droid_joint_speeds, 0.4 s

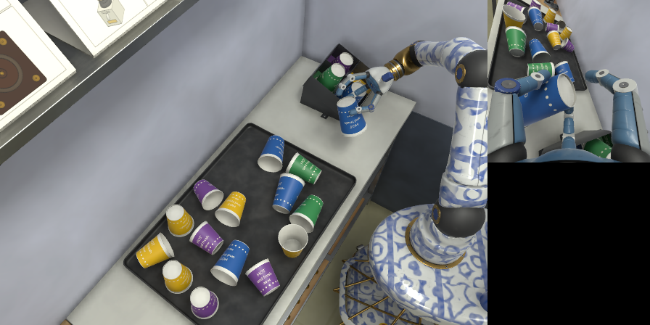R joints 83 31 4 99 58 93 -50, 338 -338 226, 78 52 -34, 58 -81 10, 62, tips 0 -41 146, 33 19 146, -34 20 146. Torso joints 460. Base. Camera 439 492 1111, 16 -54 -83, -98 -17 -7

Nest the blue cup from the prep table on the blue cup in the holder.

[0.68, 0.28, 0.10, 0.32, 1.01, 0.30, -1.37, 0.71, 0.000, 0.012, -0.001, -0.016, -0.008, -0.003, 0.014, -0.007, -0.001, 0.000, 0.000, 0.000, 0.000]
